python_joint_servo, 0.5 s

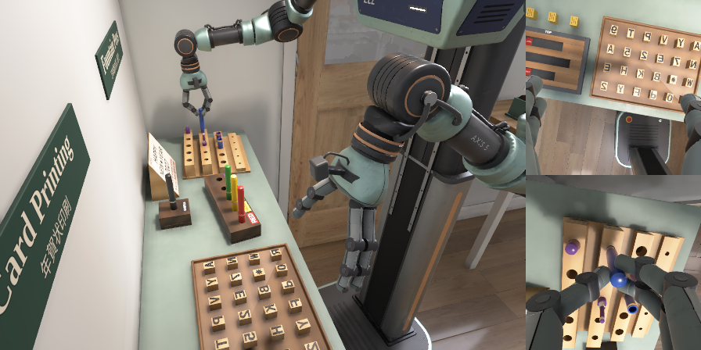R joints 6 46 72 44 -88 165, 402 -566 134, -9 -2 -100, -99 -5 9, 2, tips 0 -10 144, 12 9 146, -12 9 146. L joints -11 14 136 13 -103 101, 404 264 268, 37 0 -93, 0 -100 0, 126, tips 0 75 145, 12 -74 147, -12 -74 147. Torso joints 914. Base. Camera 617 559 625, -31 -77 -56, -93 38 0
right.servo_j([0.098, 0.808, 1.263, 0.766, -1.535, 2.874])
right.gripper.move(0.002)
right.move_thumb(0.000, -0.010, 0.144)
right.move_index(0.012, 0.009, 0.146)
right.move_middle(-0.012, 0.009, 0.146)
left.servo_j([-0.187, 0.251, 2.382, 0.219, -1.794, 1.756])
left.gripper.move(0.126)
left.move_thumb(0.000, 0.075, 0.145)
left.move_index(0.012, -0.074, 0.147)
left.move_middle(-0.012, -0.074, 0.147)
torso.move(0.914)
base.move(0.000, 0.000, 0.000)

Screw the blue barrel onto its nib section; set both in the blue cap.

right.servo_j([-0.028, 0.932, 1.543, 0.889, -1.604, 2.831])
right.gripper.move(0.000)
right.move_thumb(0.000, 0.006, 0.136)
right.move_index(0.012, -0.005, 0.140)
right.move_middle(-0.012, -0.004, 0.140)
left.servo_j([-0.189, 0.251, 2.383, 0.219, -1.793, 1.756])
